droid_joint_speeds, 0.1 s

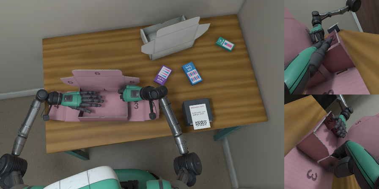R joints 36 27 -24 90 75 -75 -68, 528 -98 835, 21 19 -96, 3 98 21, 0, tips 10 40 122, 20 54 126, 9 54 127, -13 77 123, -28 81 111. L joints 46 35 -43 69 115 -75 -81, 496 107 806, -12 -47 -88, -3 88 -47, 29, tips 57 -104 74, 27 -143 97, 5 -153 102, -18 -145 97, -40 -123 85. Torso joints 238. Base. Camera 127 -153 2111, 31 -1 -95, -5 -100 0

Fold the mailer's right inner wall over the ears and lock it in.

[0.03, 0.00, 0.01, -0.05, 0.04, -0.06, 0.04, 1.00, 0.000, 0.000, 0.000, 0.001, 0.010, -0.003, 0.005, 0.010, -0.003, 0.000, 0.011, 0.000, -0.008, 0.012, -0.001, 0.00, 0.00, 0.00, 0.01, 0.00, 0.00, 0.00, 0.68, 0.014, 0.007, 0.003, 0.000, 0.000, 0.000, 0.000, 0.000, 0.000, 0.000, 0.000, 0.000, 0.000, 0.000, 0.000, 0.001, 0.000, 0.000, 0.00]
